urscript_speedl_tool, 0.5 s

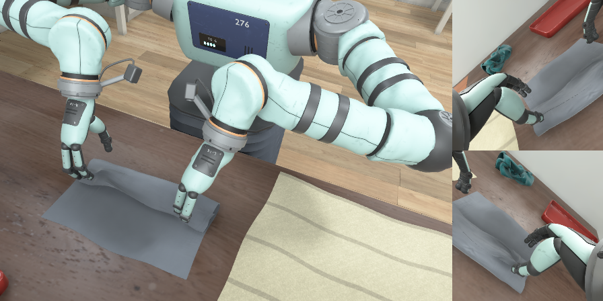R -183 446 412, 22 97 9, -36 16 -92, 49, tips 13 9 104, 18 71 106, 3 71 106. L -15 445 345, -9 98 20, 37 -15 91, 47, tips 13 -10 105, 18 -69 106, 3 -69 105. Base. Camera 519, 7 70 71, 100 -9 0

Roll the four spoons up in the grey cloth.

speedl(in_tool([0.003, -0.009, 0.008, -0.12, 0.18, -0.03]), a=5) # right
rq_move(0) # right
set_thumb([0.000, -0.017, 0.000]) # right
set_index([0.000, 0.019, -0.001]) # right
set_middle([0.000, 0.017, 0.000]) # right
speedl(in_tool([0.007, 0.009, 0.010, 0.11, 0.19, 0.03]), a=5) # left
rq_move(1) # left
set_thumb([0.000, 0.019, -0.001]) # left
set_index([0.000, -0.021, -0.001]) # left
set_middle([0.000, -0.022, 0.000]) # left
set_base([0.000, 0.000, 0.000])
